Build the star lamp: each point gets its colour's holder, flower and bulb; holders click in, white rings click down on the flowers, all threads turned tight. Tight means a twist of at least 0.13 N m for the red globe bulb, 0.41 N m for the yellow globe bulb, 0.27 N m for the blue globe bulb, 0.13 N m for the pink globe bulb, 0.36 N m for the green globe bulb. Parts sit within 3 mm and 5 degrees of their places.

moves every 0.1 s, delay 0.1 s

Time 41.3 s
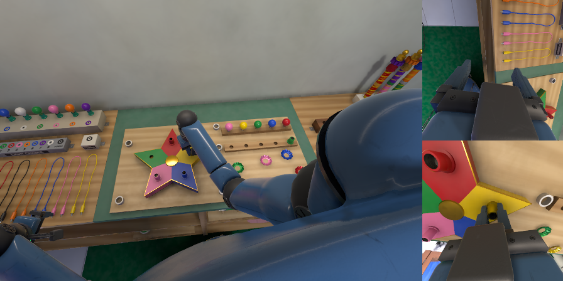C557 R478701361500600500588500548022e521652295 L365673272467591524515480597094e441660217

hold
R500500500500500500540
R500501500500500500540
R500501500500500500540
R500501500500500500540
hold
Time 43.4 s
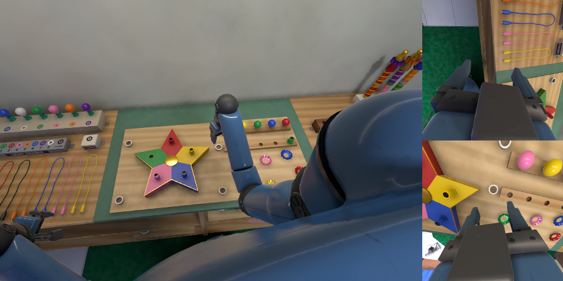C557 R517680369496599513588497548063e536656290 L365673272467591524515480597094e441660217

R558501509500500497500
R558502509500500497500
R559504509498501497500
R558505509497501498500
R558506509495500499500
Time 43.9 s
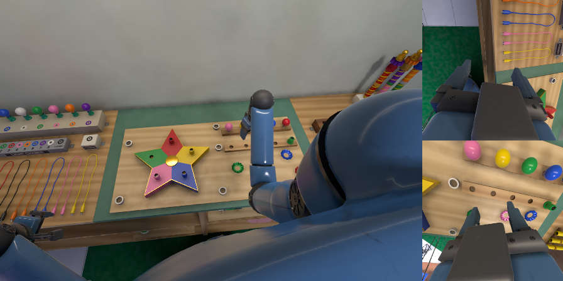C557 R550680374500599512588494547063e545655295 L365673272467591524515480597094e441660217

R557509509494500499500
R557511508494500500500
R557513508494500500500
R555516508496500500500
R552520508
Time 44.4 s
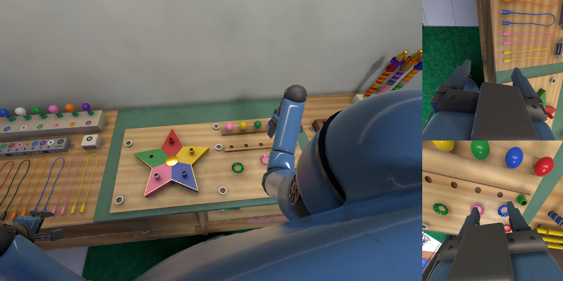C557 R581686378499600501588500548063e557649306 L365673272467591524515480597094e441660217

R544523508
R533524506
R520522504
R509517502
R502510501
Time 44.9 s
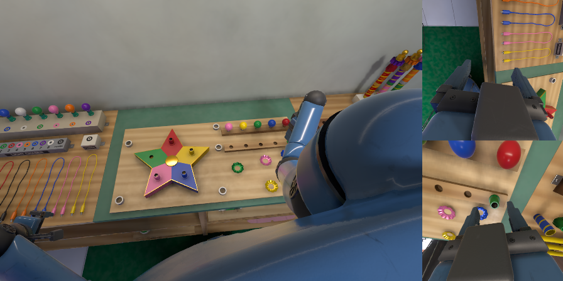C557 R600697381499600500588501548063e564645310 L365673272467591524515480597094e441660217

hold
hold
hold
R500513499500500500460
R500524499499500499460
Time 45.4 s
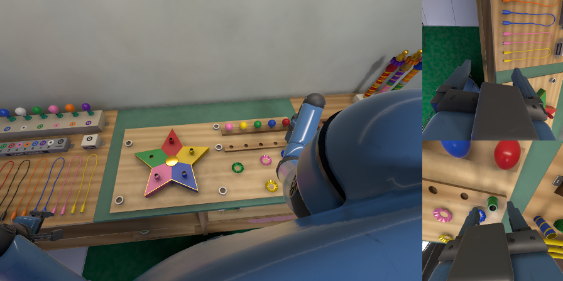C557 R600699381500600501588500548063e564645309 L365673272467591524515480597094e441660217

R500521499499500499460
R500511500500500500500
R500505500500500500460
R500502500500500500468
hold
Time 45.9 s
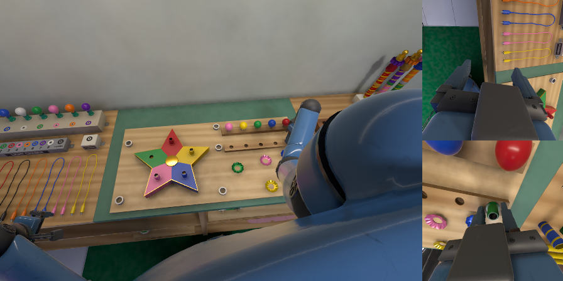C557 R600707381501600499588500548024e564645310 L365673272467591524515480597094e441660217

hold
hold
hold
hold
R500493500
R500484500
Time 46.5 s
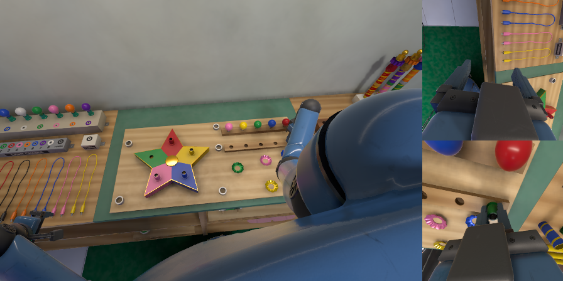C557 R600706381500600499588500548022e564645310 L365673272467591524515480597094e441660217

R498475499
R494469497
R483466493
R470467488
R457478485501500500500
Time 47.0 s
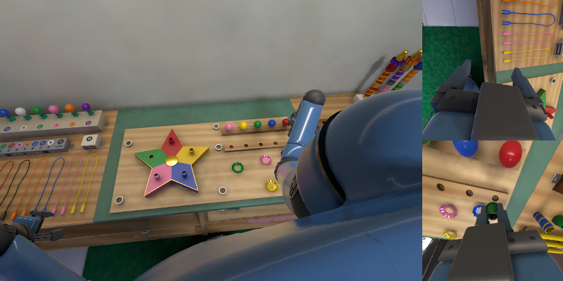C557 R594690379501600500588499548022e560647307 L365673272467591524515480597094e441660217

R448491483502500500500
R443498482503500500500
R443501483504500500500
R443502484503500500500
R442502485502500501500
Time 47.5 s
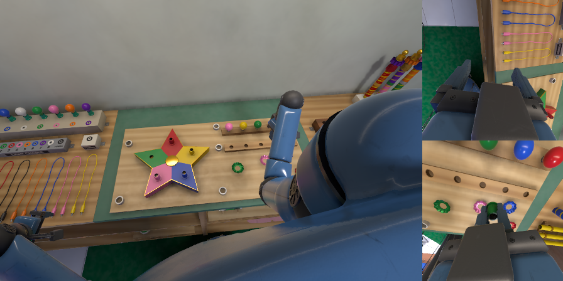C557 R566685370502600506588495548022e547656292 L365673272467591524515480597094e441660217

R442502486502500502500
R442502487502500502500
R441502488501500502500
R441502489500500502500
R441502490500500502500
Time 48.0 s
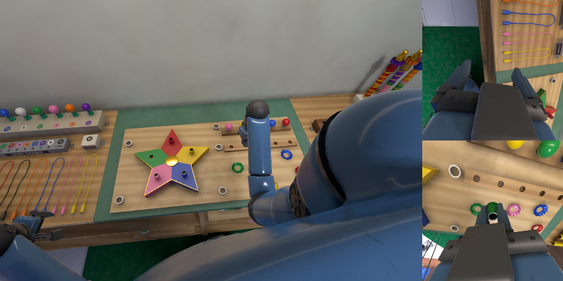C557 R534685362500600509588496548022e539658283 L365673272467591524515480597094e441660217

R441502491499500502500
R440502492499500503500
R440502493
R440502493498500501500
R440502494496500500500
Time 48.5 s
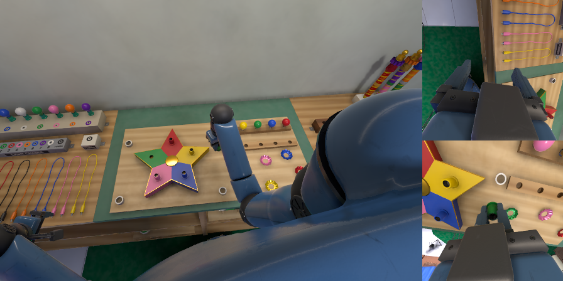C557 R501685358498600508588498548022e531657286 L365673272467591524515480597094e441660217

R440501496496500500500
R440501496496500500500
R440501497497500499500
R440501498497499498500
R440501500
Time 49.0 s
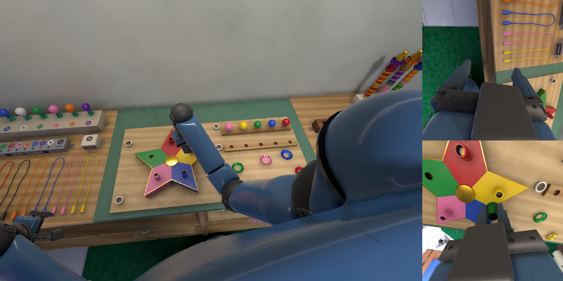C557 R468685355500600501588499548022e514650297 L365673272467591524515480597094e441660217

R440501501
R441503502
R443507503
R454516503
R469524502
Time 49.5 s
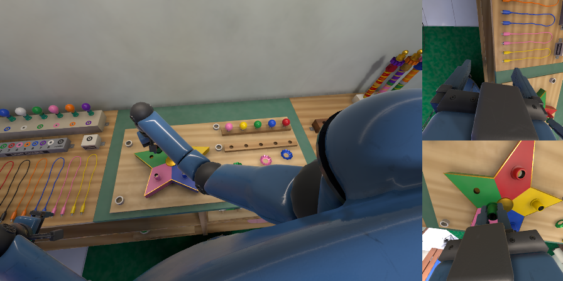C557 R437687356501600500588499548022e495636305 L365673272467591524515480597094e441660217

R483524502
R493519501
R498511501
hold
hold
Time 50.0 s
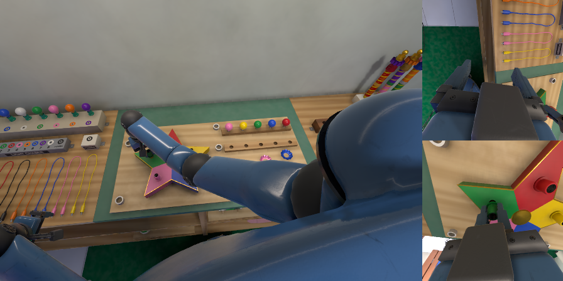C557 R430697357500600500588500548022e491633306 L365673272467591524515480597094e441660217

hold
R500504499
R500507499
R500510500
R500511500500500501500
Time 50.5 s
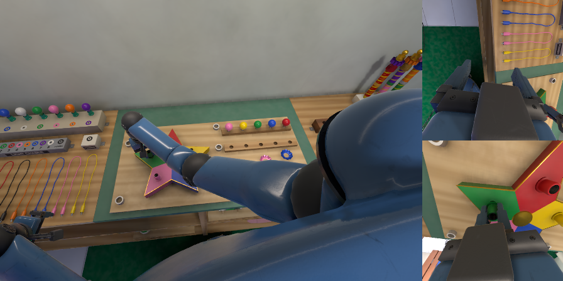C557 R430699357500600500588500548022e491633306 L365673272467591524515480597094e441660217

R501512500
R501515499
R501518499
R501522499
R501519499
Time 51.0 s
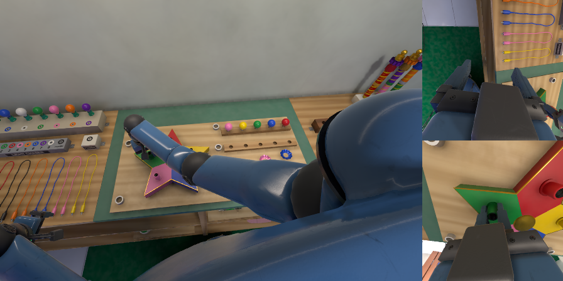C557 R429702358499600501588500548022e490632308 L365673273467591524515480597094e440660219

hold
hold
R501509499
R501501499
R501499499
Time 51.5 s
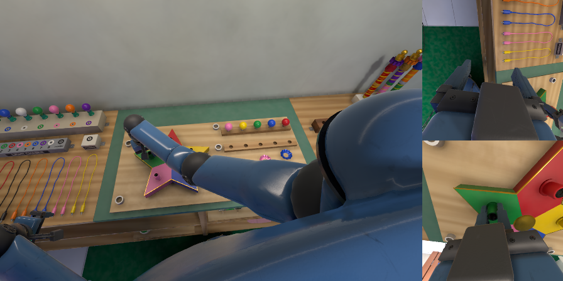C557 R430702357499600500588500548022e492633306 L365673272467591524515480597094e441660217

hold
hold
hold
hold
hold
R500500500500501500540
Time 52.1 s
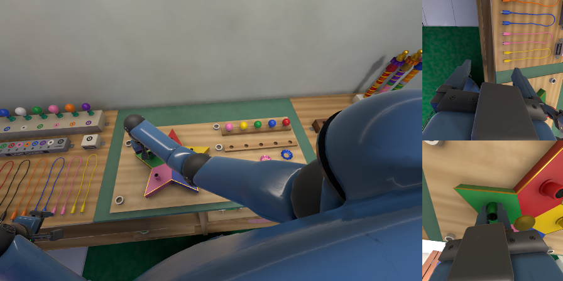C557 R430702357500600500588500548022e492633306 L365673272467591524515480597094e441660217

R500501500500501500540
R500502500500500500540
R500501500500500499540
R500501500500500500540
R500501500500500500540
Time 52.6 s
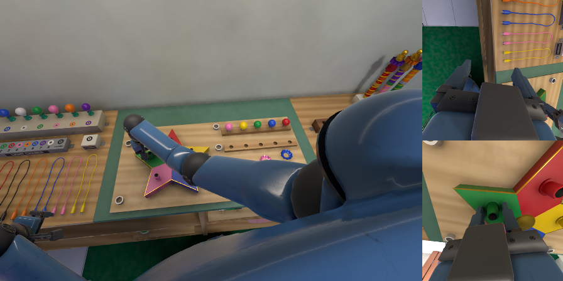C557 R430702357500600500588500548056e491633306 L365673272467591524515480597094e441660217

R501501500500500500537
R501499499
R505493497
R510487495500501500500
R519485491500502500500
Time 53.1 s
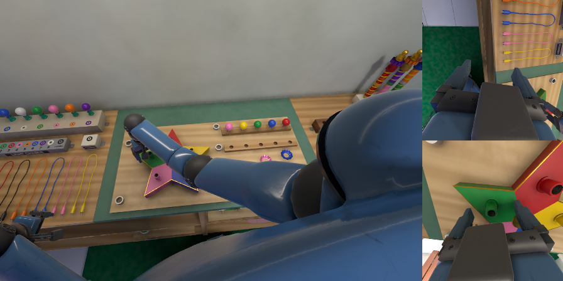C557 R433698356500600500588500547093e494636304 L365673272467591524515480597094e441660217

R530485486500502500500
R541487482500502500500
R549490481499503499500
R553493482499503499500
R554496484500503500500
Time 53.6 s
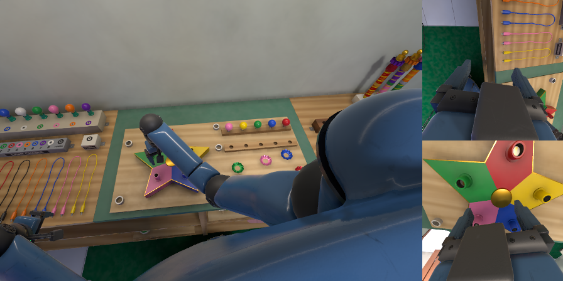C557 R455691347499600500590500543093e512650293 L365673272467591524515480597094e441660217

R555500487500503500500
R556502489501503500500
R556503492501503500500
R556505495501503500500
R556507498500503500500
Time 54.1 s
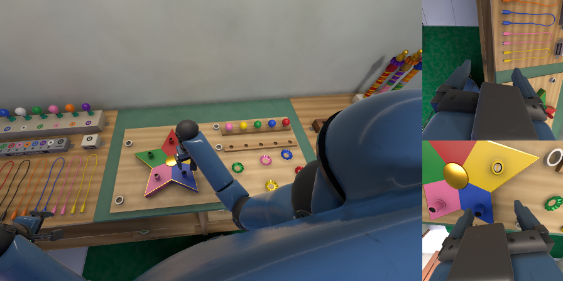C557 R486691341498600502592501538093e531658279 L365673272467591524515480597094e441660217

R556509500499503499500
R556512502499503498500
R556514505499503498500
R554517507499503498500
R551521509
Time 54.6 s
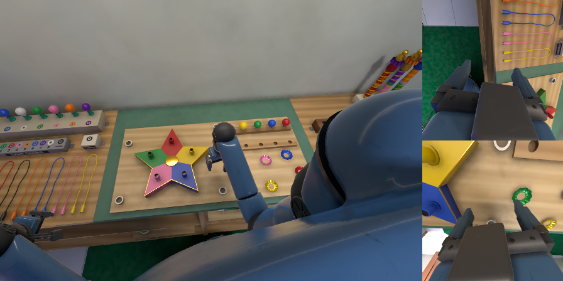C557 R516697343499600500594501533093e540660269 L365673272467591524515480597094e441660217

R542524509500502499500
R532524507500503499500
R520522505
R510517503500501500500
R504510502
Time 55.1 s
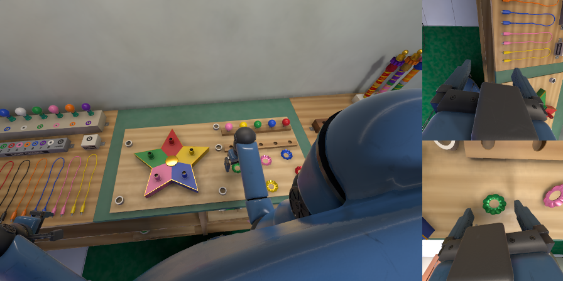C557 R531708346499600499596501530093e541660267 L365673272467591524515480597094e441660217

hold
R500501500
hold
R500502500500501499460
R499506500501502499460
R499510500501502500460
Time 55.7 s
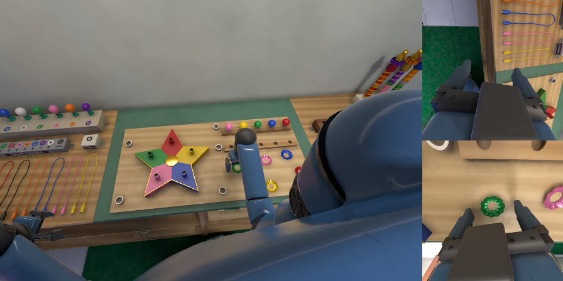C557 R531709346500600500596500528093e541660267 L365673272467591524515480597094e441660217

R500509500
R500505500500501500500
R500503500500501500474
R500502500500500500500
hold
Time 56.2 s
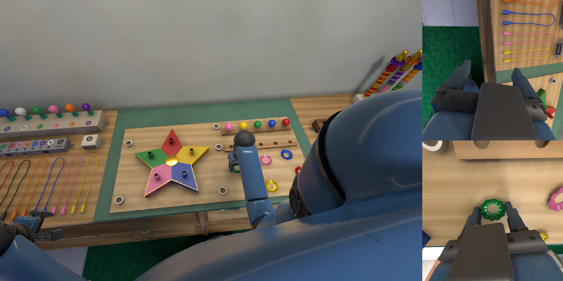C557 R531712346500600500596500527055e541660267 L365673272467591524515480597094e441660217

hold
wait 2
R496492500
R491482501
R480477502
R469477503
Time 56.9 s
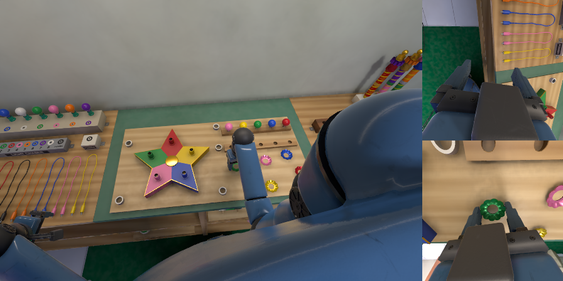C557 R526705346500600500596500527055e540660269 L365673272467591524515480597094e441660217

R457478505
R447479506
R443483506
R441486506
R441489506
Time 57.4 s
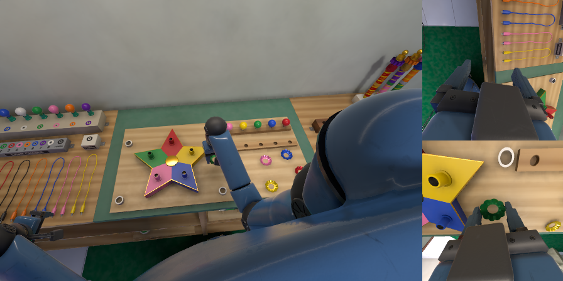C557 R498694349501600500596499527055e533658281 L365673272467591524515480597094e441660217

R440491506
R440493506
R439495507
R439497507
R439497507
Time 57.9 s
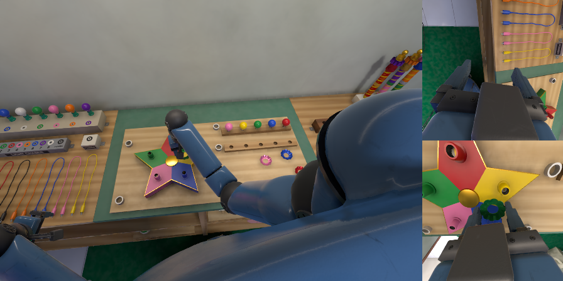C557 R465690353501600500596499527055e515651295 L365673272467591524515480597094e441660217

R439498507
R441500507
R448504506
R457507505
R471509504
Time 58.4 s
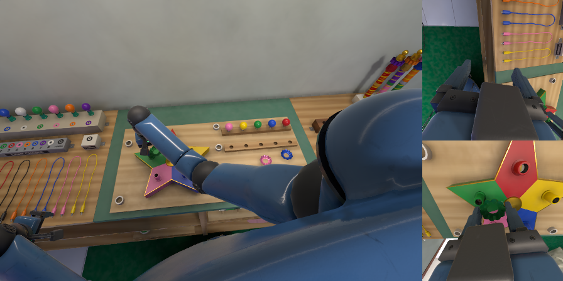C557 R435691356501600500596499527055e495637304 L365673272467591524515480597094e441660217

R484510503
R494507501
hold
R500501501
hold
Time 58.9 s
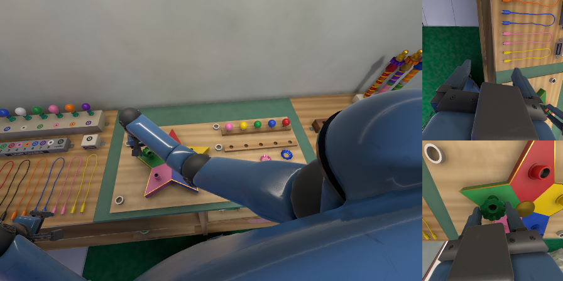C557 R430693357500600500596500527055e491633306 L365673272467591524515480597094e441660217

hold
R500504500
R501507499
R501511499
R500513500
R500515500
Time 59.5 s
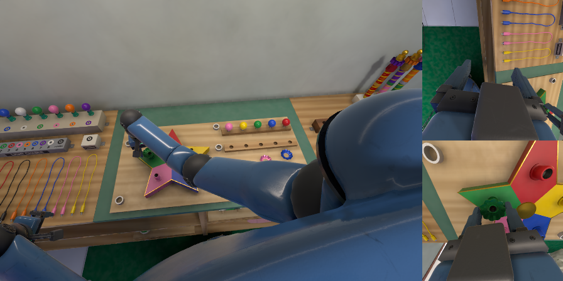C557 R430696357500600500596500527055e491633306 L365673272467591524515480597094e441660217

R500515500
R500512500
R500507500
R500504500
R500502500
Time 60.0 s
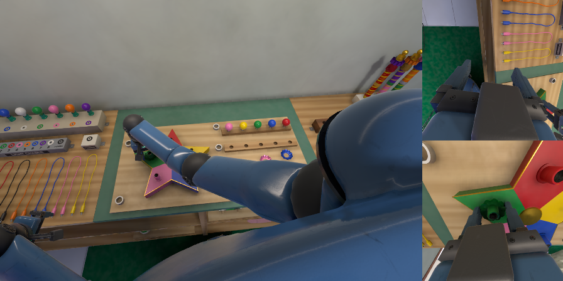C557 R430702357500600500596500527055e491633306 L365673272467591524515480597094e441660217

hold
hold
R500501500500500500538
hold
hold
hold
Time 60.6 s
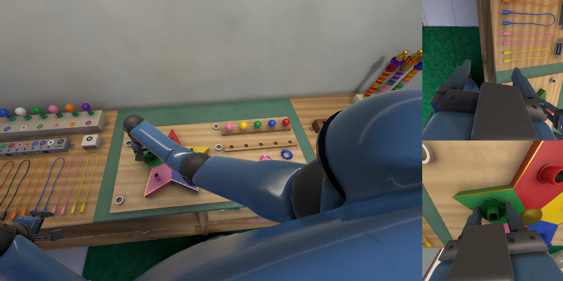C557 R430702357500600500596500527070e491633306 L365673272467591524515480597094e441660217

hold
hold
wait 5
R500500500
R500496500
R500489500
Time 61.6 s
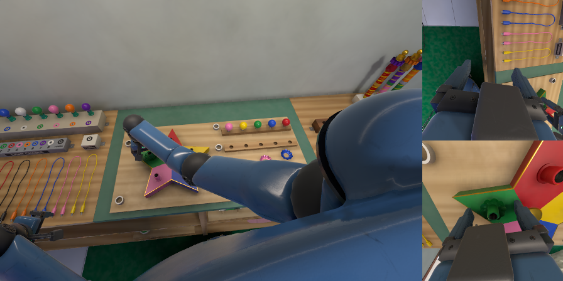C557 R430701357500600500596500527093e491633306 L365673272467591524515480597094e441660217

R505482500
R514477500500499500500
R528479500
R544485499500499500500
R556490499499498500500
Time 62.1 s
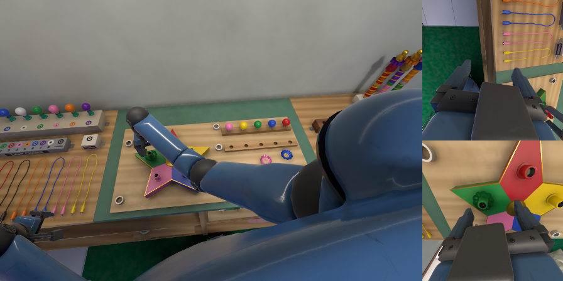C557 R442690357500600501596500528093e501641302 L365673272467591524515480597094e441660217

R561494500
R562498500500498499500
R563501500500498499500
R563502500500498500500
R562503500501498500500
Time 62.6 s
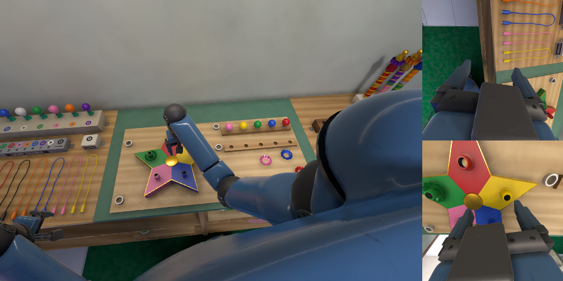C557 R476688357499600500595501532093e521653294 L365673272467591524515480597094e441660217

R563505500501498500500
R563505500502498500500
R563506500502498499500
R563508500501498499500
R562509500499498499500
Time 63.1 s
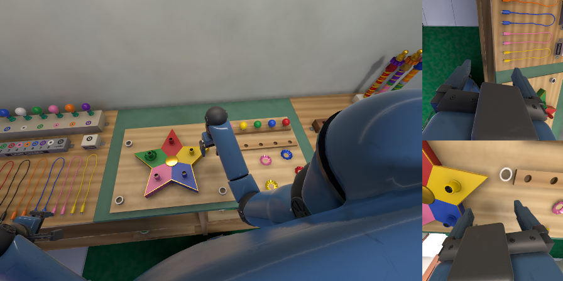C557 R510690356498600503594501535093e535658283 L365673272467591524515480597094e441660217

R562510500498497498500
R563511500498498498500
R562513500498498499500
R562516500499498499500
R561519500500498499500
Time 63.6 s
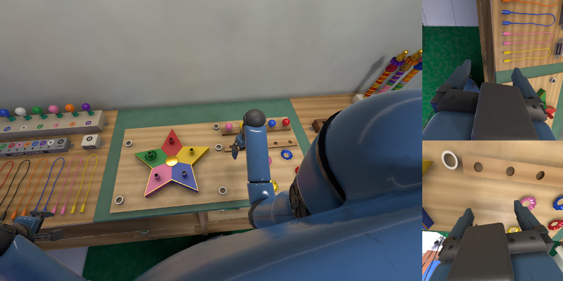C557 R544696356499600500592501539093e542659279 L365673272467591524515480597094e441660217

R554522499
R545524500500499499500
R532523501500498499500
R518520500
R508515500
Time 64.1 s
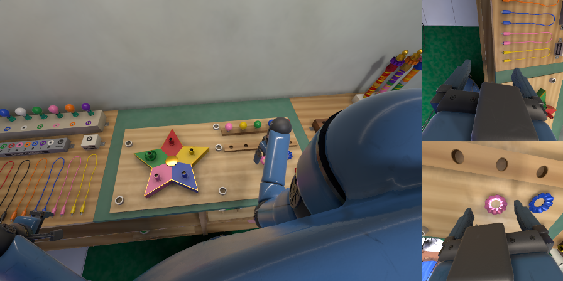C557 R565707356499600500591501542093e545659279 L365673272467591524515480597094e441660217

hold
hold
R500501500
hold
R500504500500500500460
R500509500501500499460
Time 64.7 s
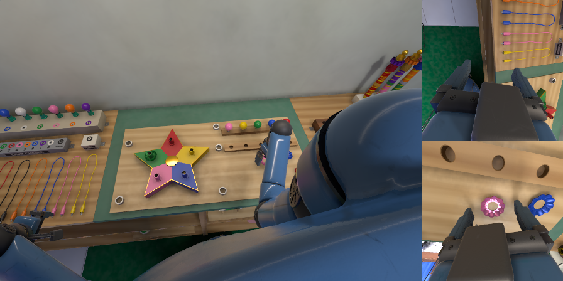C557 R566709356500600500591500542093e545659279 L365673272467591524515480597094e441660217

R500511500501500499460
R500508500500500500500
R500504500500500500464
hold
hold
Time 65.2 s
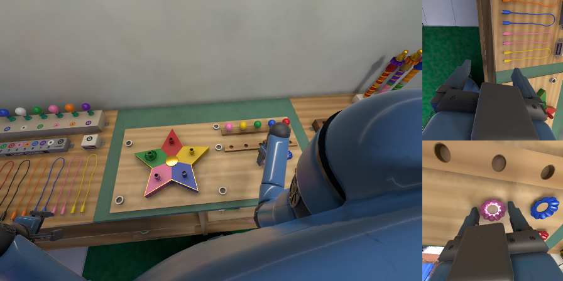C557 R566712356501600500591499542055e545659278 L365673272467591524515480597094e441660217

hold
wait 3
R496492499
R490483498
R479480495
R469480493
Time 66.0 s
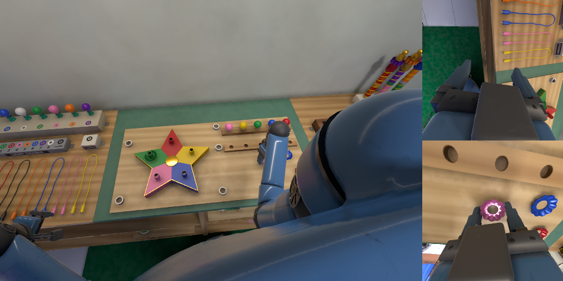C557 R562707355501600501591499542055e544659277 L365673272467591524515480597094e441660217

R457480491
R449482489
R445485488
R443487488
R443489488500500501500
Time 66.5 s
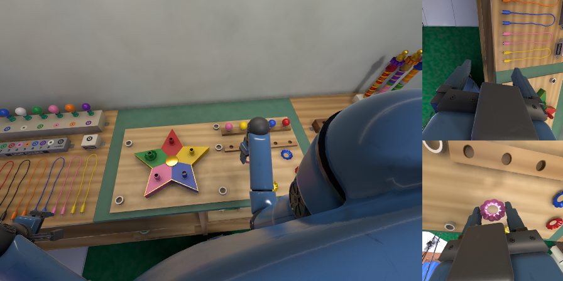C557 R536697350501600501591498542055e540660272 L365673272467591524515480597094e441660217

R443492488501500502500
R442494488501500502500
R441494489501500502500
R441495489502500502500
R441496489501500502500
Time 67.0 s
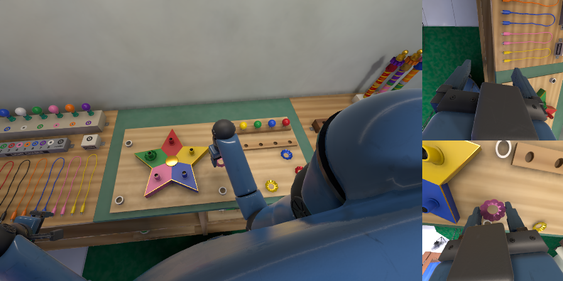C557 R504692343500600503591499542055e537659273 L365673272467591524515480597094e441660217

R441497488
R441498488499500501500
R441499488498500500500
R441500488498500500500
R441500488498500500500
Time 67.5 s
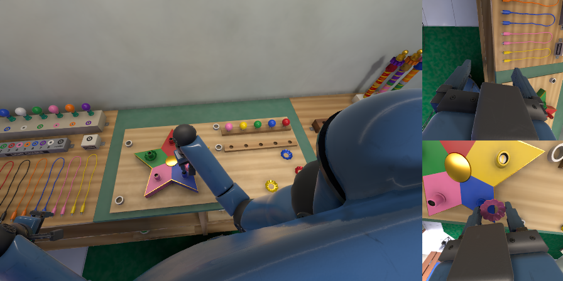C557 R472690336500600502591499542055e524657282 L365673272467591524515480597094e441660217

R443501489498500500500
R449504490499500500500
R458507492
R471509495
R483509497
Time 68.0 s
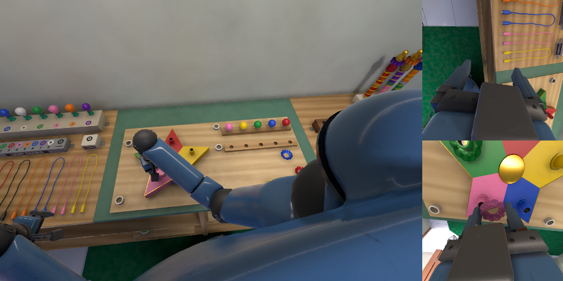C557 R445692331501600500591499542055e509651287 L365673272467591524515480597094e441660217

R493506499
hold
R500501500
hold
hold
R500504499
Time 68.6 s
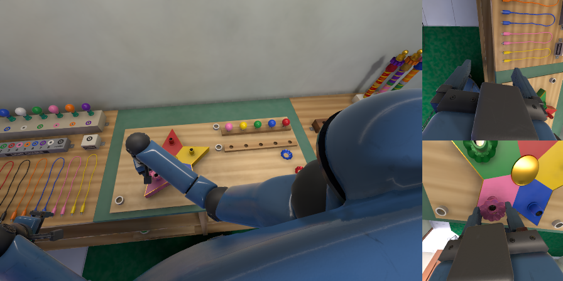C557 R442693330500600500591500542055e508650287 L365673272467591524515480597094e441660217

R500506499
R500510499
R500513499
R500515500
R500515500
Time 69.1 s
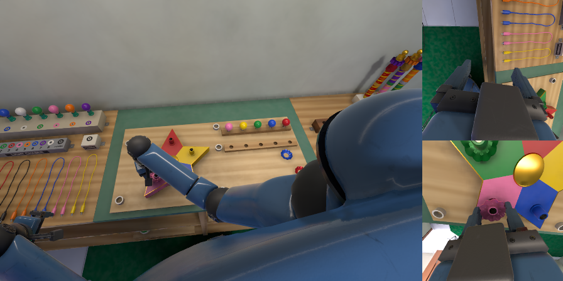C557 R442699330500600500591500542055e508651286 L365673272467591524515480597094e441660217

R500512500
R501508500
R501504500
R500502500
hold
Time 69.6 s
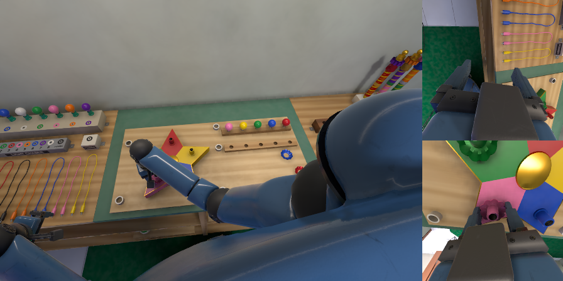C557 R442702330500600500591500542055e509651286 L365673272467591524515480597094e441660217

hold
R500501500500500500538
hold
hold
hold
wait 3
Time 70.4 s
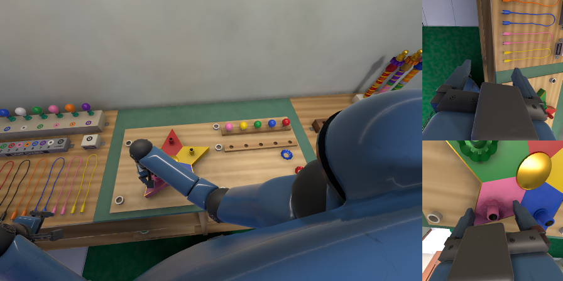C557 R442702330500600500591500542093e509651286 L365673272467591524515480597094e441660217

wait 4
R500500500
R500499500
R500492500
R502485500
R509479500
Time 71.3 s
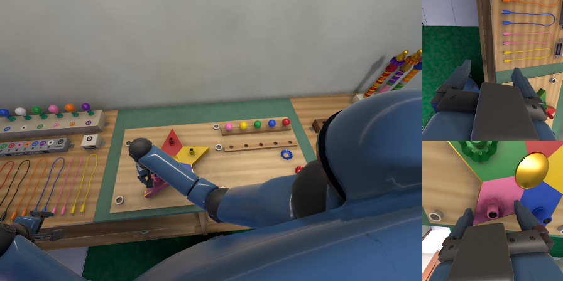C557 R442698330500600500591500542093e509651286 L365673272467591524515480597094e441660217

R520478501500499500500
R536482503500498500500
R550487504500498500500
R557492504502498502500
R560496505504498504500
